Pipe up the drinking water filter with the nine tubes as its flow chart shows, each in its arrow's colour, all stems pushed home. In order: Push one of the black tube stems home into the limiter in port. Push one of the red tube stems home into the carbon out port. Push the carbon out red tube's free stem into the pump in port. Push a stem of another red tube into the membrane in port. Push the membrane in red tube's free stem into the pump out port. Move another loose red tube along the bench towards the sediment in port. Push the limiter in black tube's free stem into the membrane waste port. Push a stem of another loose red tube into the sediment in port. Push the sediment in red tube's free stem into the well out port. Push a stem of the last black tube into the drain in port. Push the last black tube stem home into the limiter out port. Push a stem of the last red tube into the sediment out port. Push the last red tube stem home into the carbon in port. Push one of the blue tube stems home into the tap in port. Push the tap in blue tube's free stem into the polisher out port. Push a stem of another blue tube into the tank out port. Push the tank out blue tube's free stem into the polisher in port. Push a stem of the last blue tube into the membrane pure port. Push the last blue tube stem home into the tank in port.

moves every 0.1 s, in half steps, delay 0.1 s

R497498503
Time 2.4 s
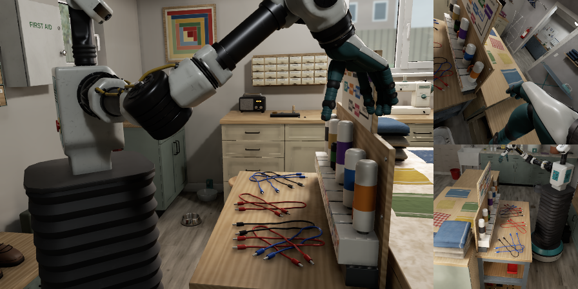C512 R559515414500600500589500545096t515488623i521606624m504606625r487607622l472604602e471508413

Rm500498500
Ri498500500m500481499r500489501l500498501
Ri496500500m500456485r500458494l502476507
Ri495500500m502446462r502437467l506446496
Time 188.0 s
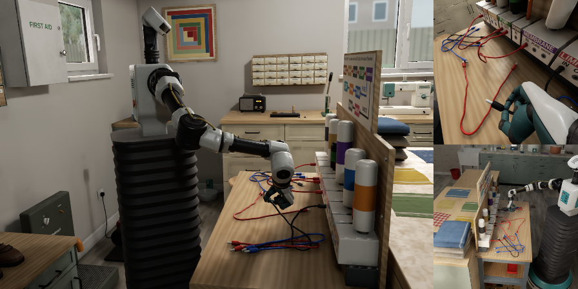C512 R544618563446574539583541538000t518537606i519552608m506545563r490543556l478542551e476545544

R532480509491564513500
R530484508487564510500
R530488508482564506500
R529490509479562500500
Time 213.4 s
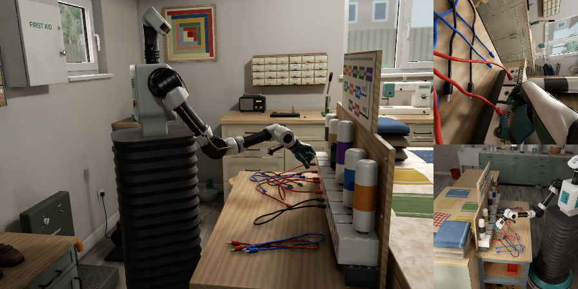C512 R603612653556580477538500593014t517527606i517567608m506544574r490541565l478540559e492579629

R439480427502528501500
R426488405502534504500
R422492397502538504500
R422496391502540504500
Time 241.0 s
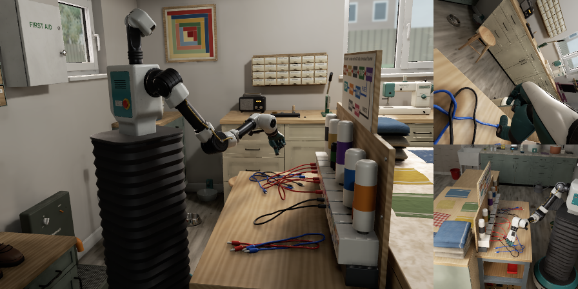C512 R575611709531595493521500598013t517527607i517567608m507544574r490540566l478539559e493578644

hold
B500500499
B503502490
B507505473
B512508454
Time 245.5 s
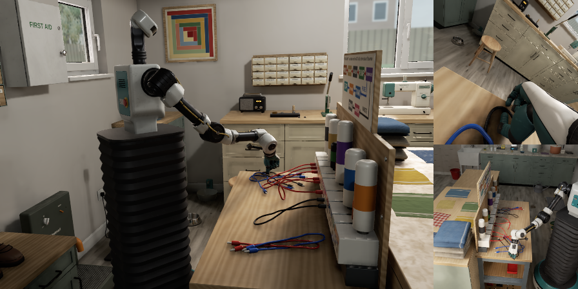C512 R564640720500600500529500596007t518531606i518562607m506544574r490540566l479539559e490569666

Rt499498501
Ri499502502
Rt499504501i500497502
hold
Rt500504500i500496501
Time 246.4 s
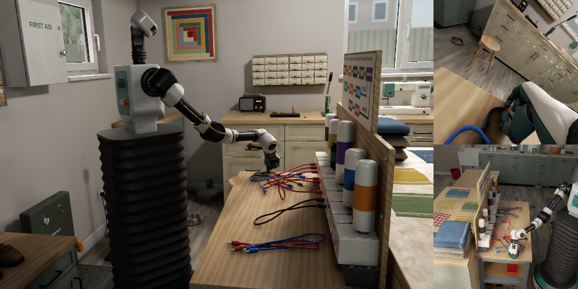C512 R565640721500600501530499596000t518536607i519556608m506544574r490540566l479539559e490569666

Ri501496500
Ri500496500
Ri500496499
Ri500496500
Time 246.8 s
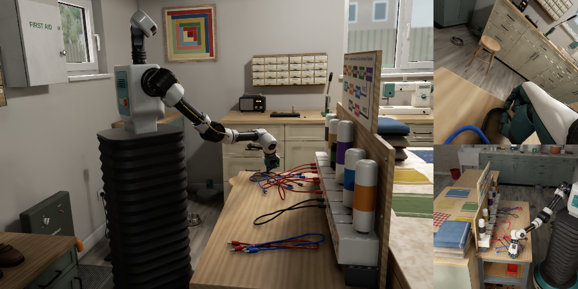C512 R565640721500600501530499596001t518532606i519552607m506544574r490540566l479539559e490569666

Ri500500501
Rt501512495i502491495m500500498r500500498l500500499
Rt502522487i504483486m500500497r500500497l500500497
Rt504528481i506477479m500500497r500500497l501500497
Rt504527481m500500497r500500497
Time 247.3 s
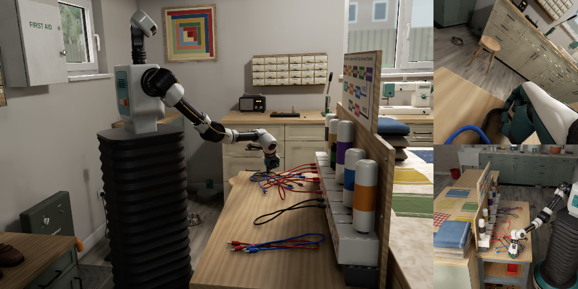C512 R565640721500600501530499596000t518535606i519550607m507544572r490540564l478539558e490569666

Rt504527481m500500497r500500497l501501498
Rm500500497r500500497l501500498
Rt504527480i506476478m500500497r500500497l500500498
Rm500500497r500501497l500500498
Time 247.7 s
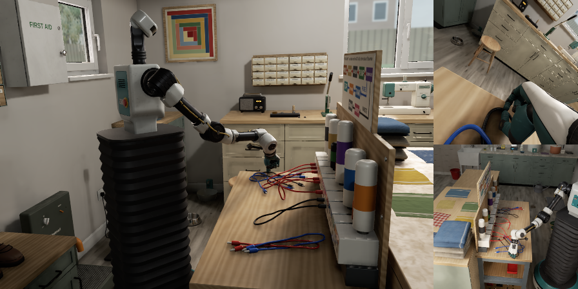C512 R565640721500600501530499596000t518536606i519550607m507544569r490540561l479540555e490569666

Rm500500497l500500498
Rm500500497r500501498l500501498
Rr500501498
Rm500501498l500501499
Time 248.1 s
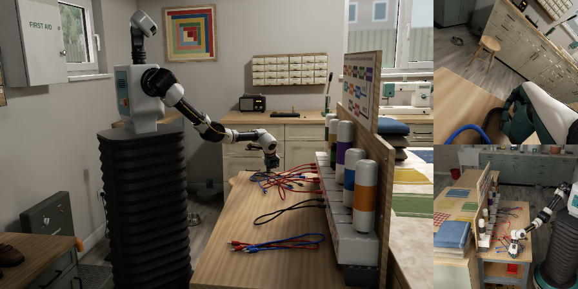C512 R565640721500600501530499596000t518536606i519550607m507544565r490541558l479540552e490569666

R494494498r499501499l500501499
R494478498r499501499
R497450495i506475477
R499418492501500498500t504527479
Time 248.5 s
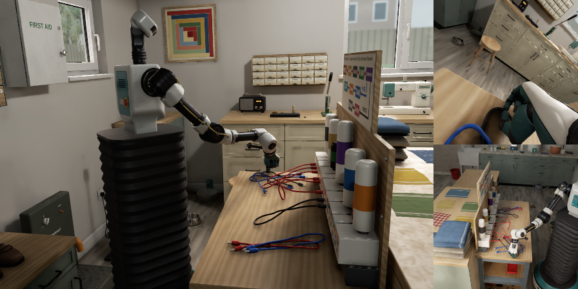C512 R564638720500600500530500596000t518536606i519550608m507545563r490542556l478541551e489570665

R499398483504500498500
R500386479507500498500
R504384474507500498500
R505384473507500498500
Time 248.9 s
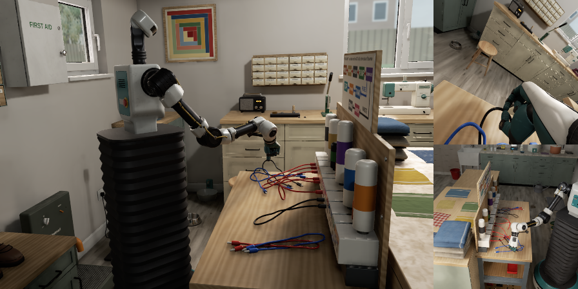C512 R565619717502600503530496595000t518536606i519550608m507545563r490542556l478542551e487574661

R503382471510500498500
R503382471510500498500
R503384469510500498500
R504384467510500498500
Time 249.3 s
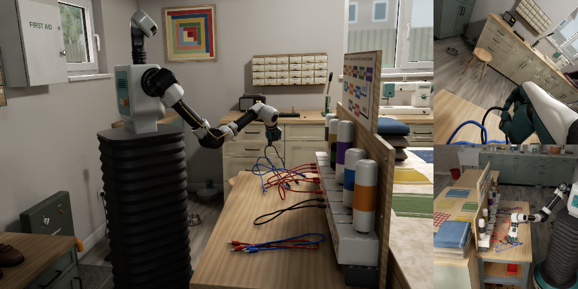C512 R566598712503600509530490595000t518536606i519550608m507545563r490542556l478542551e489574654

R506384465510498498500
R506384465511498496500
R506384465511500496500
R503388466513500498500
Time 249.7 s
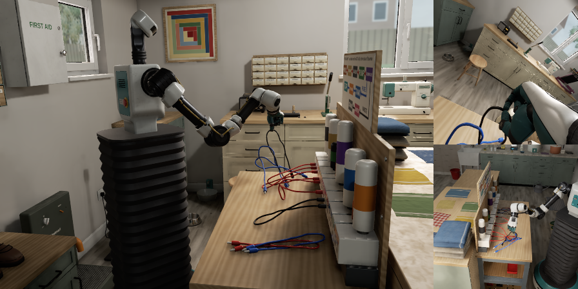C512 R568576705506599516529483594000t518536606i519550608m507545563r490542556l478542551e495571647

R503396469510500498500
R502408470510500498500
R502424476507500498500
R503442481506500500500
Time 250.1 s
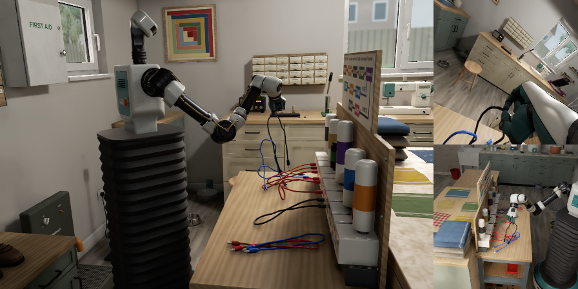C512 R569558699507597522529476593000t518536606i519550608m507545563r490542556l478542551e502565639

R501460490504500498500
R498478496
hold
hold
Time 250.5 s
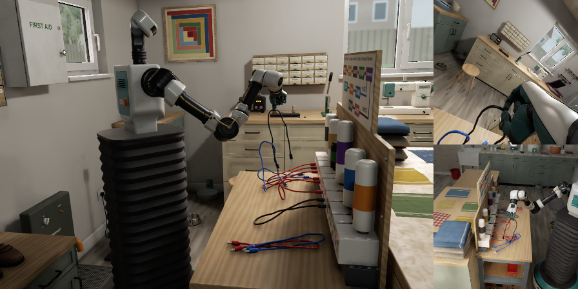C512 R569552697508597525529474592000t518536606i519550608m507545563r490542556l478542551e505561635

hold
hold
hold
R494498500
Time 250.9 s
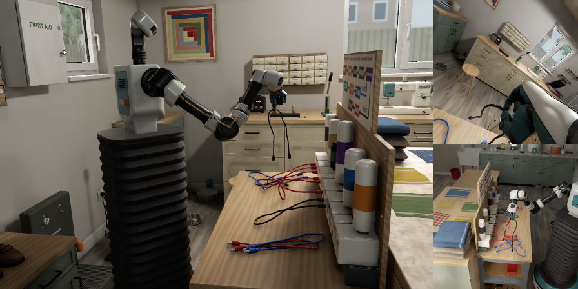C512 R569551697508597525529474592000t518536606i519550608m507545563r490542556l478542551e505561635

hold
hold
hold
hold
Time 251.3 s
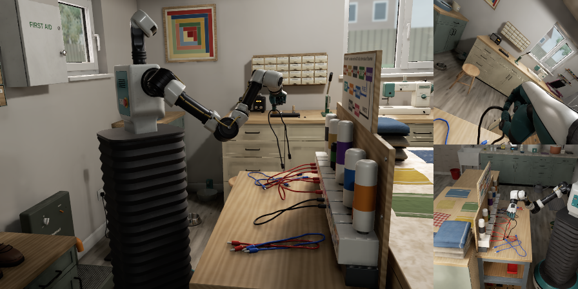C512 R569552697508597525529474592000t518536606i519550608m507545563r490542556l478542551e505561635

hold
hold
hold
hold
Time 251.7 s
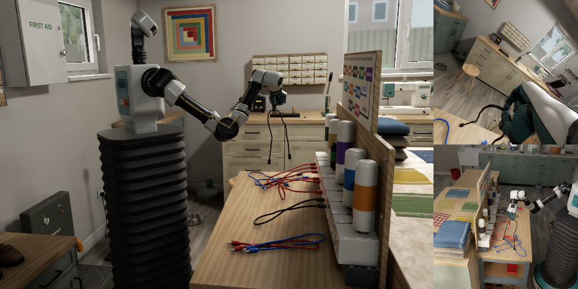C512 R569552697508597525529474592000t518536606i519550608m507545563r490542556l478542551e505561635

hold
hold
hold
hold
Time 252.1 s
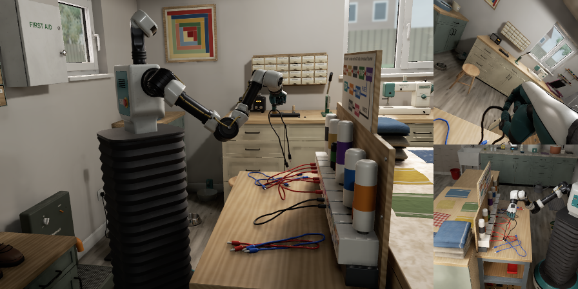C512 R569552697508597525529474592000t518536606i519550608m507545563r490542556l478542551e505561635

hold
hold
hold
hold
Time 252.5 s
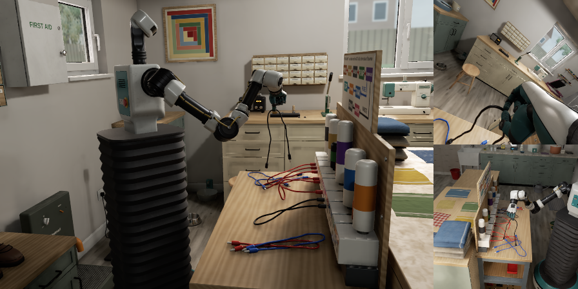C512 R569552697508597525529474592000t518536606i519550608m507545563r490542556l478542551e505561635

hold
hold
hold
hold
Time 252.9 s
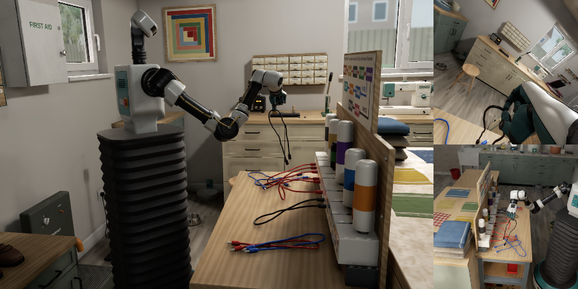C512 R569552697508597525529474592000t518536606i519550608m507545563r490542556l478542551e505561635

hold
hold
hold
hold
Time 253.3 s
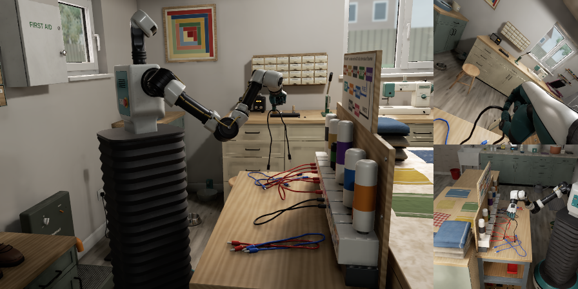C512 R569552697508597525529474592000t518536606i519550608m507545563r490543556l478542551e505561635

hold
hold
hold
hold
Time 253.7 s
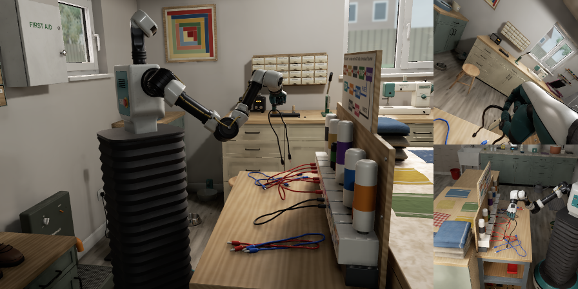C512 R569552697508597525529474592000t518536606i519550608m507545563r490542556l478542551e505561635

hold
hold
hold
hold
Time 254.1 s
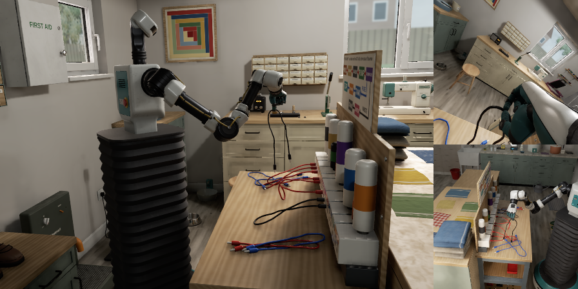C512 R569552697508597525529474592000t518536606i519550608m507545563r490543556l478542551e505561635

hold
hold
hold
hold
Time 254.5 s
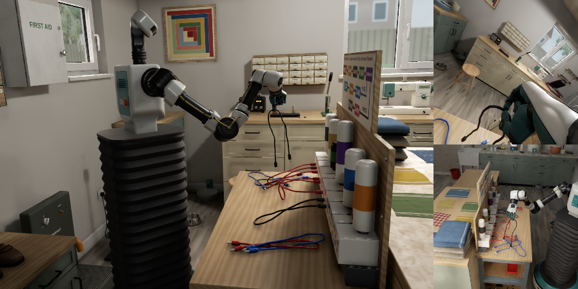C512 R569552697508597525529474592000t518536606i519550608m507545563r490542556l478542551e505561635

hold
hold
hold
hold
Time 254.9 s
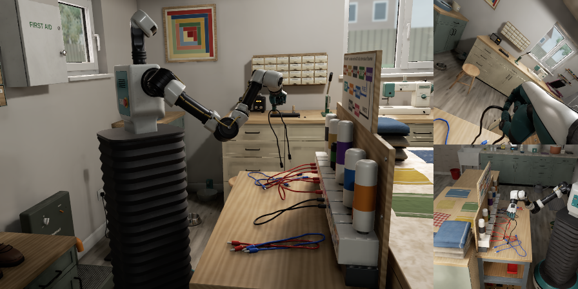C512 R569552697508597525529474592000t518536606i519550608m507545563r490542556l478542551e505561635

hold
hold
hold
hold
